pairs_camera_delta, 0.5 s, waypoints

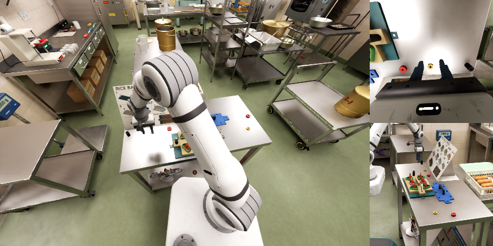R -224 50 764, 0 62 78, -98 16 -12, 40. Camera 735, 0 -62 -78

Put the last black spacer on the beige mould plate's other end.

position x=-163 y=+0 z=+61 rotation rx=+0.0 ry=-0.3 rz=+0.2
